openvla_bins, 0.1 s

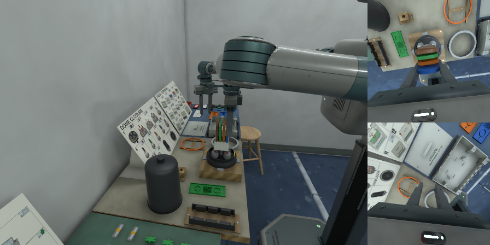R 131 -62 1168, 4 91 41, 98 -11 16, 39. L 200 33 858, 4 91 41, 24 -41 88, 57. Base. Camera 601, -4 -91 -41

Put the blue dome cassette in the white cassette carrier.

128 128 128 128 128 128 79 128 130 128 128 128 128 90 128 128 128
